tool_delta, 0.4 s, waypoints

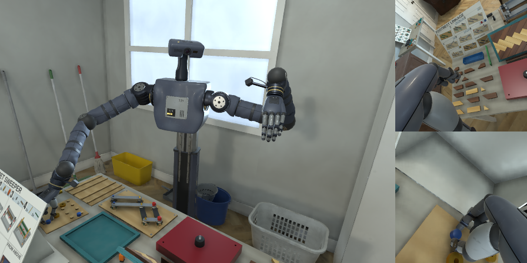R -598 697 827, 0 100 0, -55 0 -84, 5, tips 15 32 124, 16 60 126, 7 44 68, -10 40 60, -21 40 54. L 264 248 811, 0 100 0, 27 0 96, 96, tips 15 12 123, 21 -106 124, 4 -106 125, -13 -107 122, -28 -104 102. Base. Camera 718, 2 30 95, 100 -6 0

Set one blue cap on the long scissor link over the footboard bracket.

R505492470500500498495t501505499i501495499m500500498r500501498l500500499 L500500500 B500500500
